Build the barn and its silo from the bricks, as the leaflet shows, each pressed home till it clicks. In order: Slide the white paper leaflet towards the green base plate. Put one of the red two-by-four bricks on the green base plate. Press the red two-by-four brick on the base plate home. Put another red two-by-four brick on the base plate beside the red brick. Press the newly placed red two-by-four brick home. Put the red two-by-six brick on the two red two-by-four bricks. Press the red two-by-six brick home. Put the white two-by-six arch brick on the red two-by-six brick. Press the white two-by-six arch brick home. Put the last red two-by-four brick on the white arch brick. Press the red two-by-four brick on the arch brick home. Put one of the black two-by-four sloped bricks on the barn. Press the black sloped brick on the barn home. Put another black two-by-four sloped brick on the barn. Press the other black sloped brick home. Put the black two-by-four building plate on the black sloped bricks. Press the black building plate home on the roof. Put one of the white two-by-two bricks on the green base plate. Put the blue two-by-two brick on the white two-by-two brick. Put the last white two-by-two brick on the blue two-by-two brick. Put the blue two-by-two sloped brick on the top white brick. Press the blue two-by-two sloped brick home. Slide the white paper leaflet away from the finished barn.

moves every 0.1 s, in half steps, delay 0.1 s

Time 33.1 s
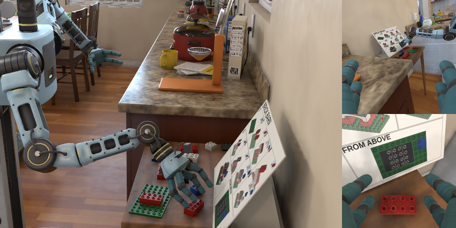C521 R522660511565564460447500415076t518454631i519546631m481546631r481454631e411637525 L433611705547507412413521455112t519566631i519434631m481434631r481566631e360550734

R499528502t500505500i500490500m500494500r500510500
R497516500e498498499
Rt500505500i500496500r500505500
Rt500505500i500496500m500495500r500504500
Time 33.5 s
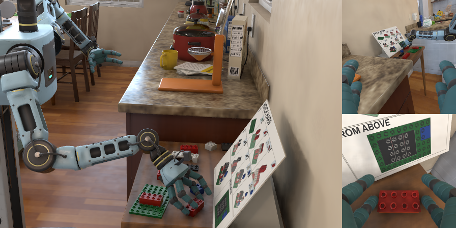C521 R522663512565564460447500415064t518458631i519539631m481541631r481461631e410637525 L433611705547507412413521455112t519566631i519434631m481434631r481566631e360550734

Rt500501500i500498500m500498500r500502500
Rt500507500i500488499m500489500r500511499
Rt500513498i500478496m500478497r500522496
Rt500518497i500473493m500472494r500529493
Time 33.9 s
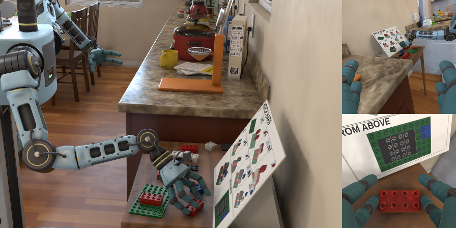C521 R521664512565564460447500415047t518466631i519529631m481538631r481463631e410637525 L433611705547507412413521455112t519566631i519434631m481434631r481566631e360550734

R498494499t500497500i500508500m500498500r500501500
R498482499m500498500r500499500
R498470499
R498458499i500509501m500496500r500501500
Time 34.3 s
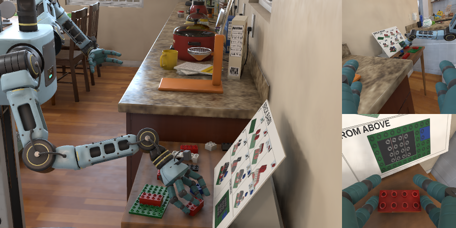C521 R521661512565564460447500415053t518464631i519533631m481539631r481461631e410637524 L433611705547507412413521455112t519566631i519434631m481434631r481566631e360550734

R498462499r500503500
R498474499m500496500
Rm500496500r500504500
Rm500495500
